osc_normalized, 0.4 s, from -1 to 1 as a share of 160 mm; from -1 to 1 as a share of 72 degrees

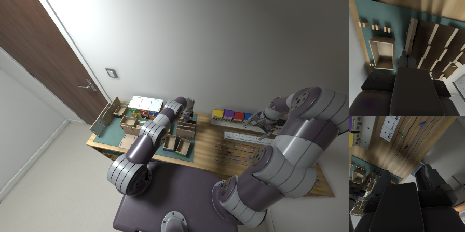R 432 -370 365, -1 0 -100, -73 -69 0, 94. L 582 29 140, 0 1 -100, -100 0 0, 5. Base. Camera 16 13 965, 58 12 -81, 20 -98 0

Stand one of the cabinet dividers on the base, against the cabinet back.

[0.000, 0.000, 0.000, 0.000, 0.000, 0.000, -1.00, -0.020, 0.084, 0.294, -0.006, -0.001, 0.035, 0.99, 0.000, 0.000, 0.000]
